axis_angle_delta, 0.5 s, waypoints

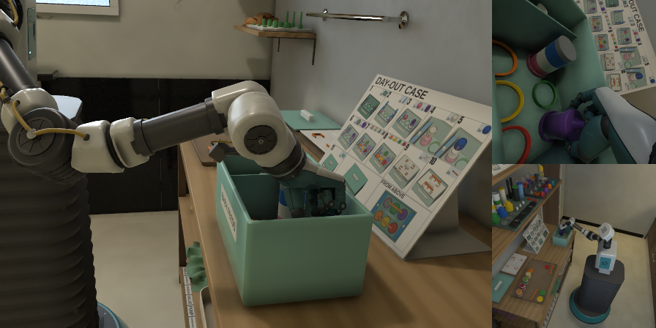R 578 -534 851, 22 -27 -94, 80 59 2, 27, tips 6 16 123, 28 72 125, 7 45 63, -10 43 56, -22 42 51. Base. Camera 297 -1094 1186, 25 91 -34, 97 -25 4

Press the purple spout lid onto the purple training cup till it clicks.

position: -0.1 0.0 -0.3; rotation: 0.21 0.89 0.40 0.4; gripper: 1.4; thumb: 1.4 3.4 -0.9; index: -0.7 -3.0 -1.1; middle: 0.0 0.0 0.0; ring: 0.0 0.0 0.0; little: 0.0 -0.1 0.0
base: 0.0 0.0 0.0
